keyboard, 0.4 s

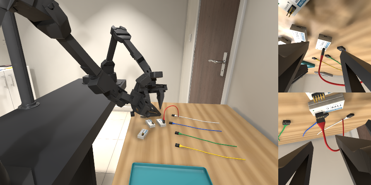R 75 268 556, 83 49 25, -29 1 96, 30. L 78 284 638, 18 74 -65, 96 2 29, 42. Camera 337, 0 32 95, 100 0 0

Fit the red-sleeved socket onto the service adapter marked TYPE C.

R> a22 r47 s5 x1 L> a16 r25 w53 i6 j1
